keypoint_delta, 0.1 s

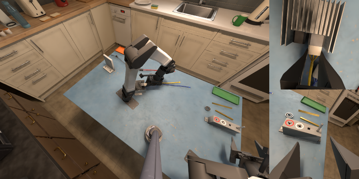R 541 511 11, 47 46 75, 84 -50 -22, 75. L 96 602 412, -26 96 -1, -7 0 100, 29. Camera 1430, 0 86 52, 100 0 0

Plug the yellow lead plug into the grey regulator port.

L498500500503500490501500510
